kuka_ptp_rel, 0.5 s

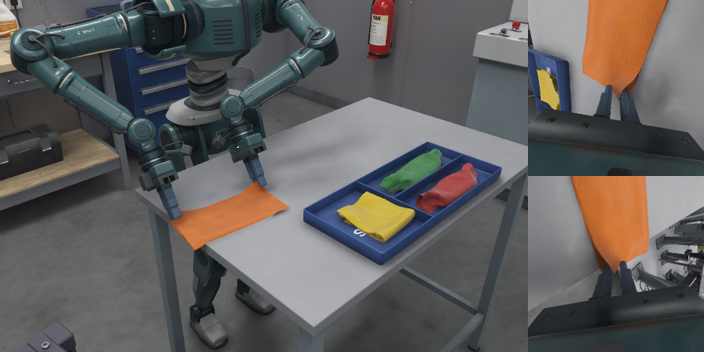R joints 83 95 -128 126 -162 36 -13, 345 -405 26, 56 -3 -83, 82 -9 56, 15. L joints 78 -18 -117 86 -135 78 24, 377 -161 26, 56 -6 -82, -82 8 -57, 15. Torso joints 467. Base. Camera 1197 -885 665, -65 58 -49, 68 74 -2

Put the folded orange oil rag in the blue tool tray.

R: PTP_REL {A1 -2.85, A2 3.74, A3 6.32, A4 -5.07, A5 18.68, A6 -7.37, A7 -17.41}
L: PTP_REL {A1 1.36, A2 3.93, A3 -0.45, A4 5.69, A5 -1.01, A6 0.56, A7 1.76}
